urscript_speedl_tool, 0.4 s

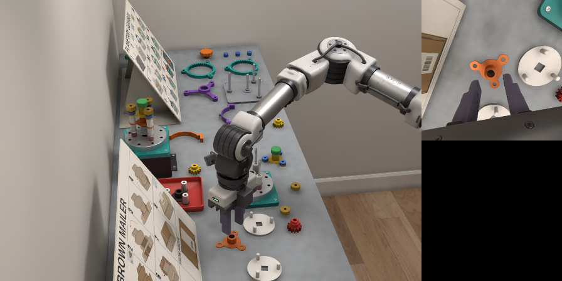R 28 881 988, 0 100 1, 67 0 74, 34. Base. Camera 1740, -1 55 83, 100 3 0

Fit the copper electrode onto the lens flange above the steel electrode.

speedl(in_tool([-0.003, -0.001, 0.012, 0.00, 0.00, 0.00]), a=5)
rq_move(176)
set_base([0.000, 0.000, 0.000])
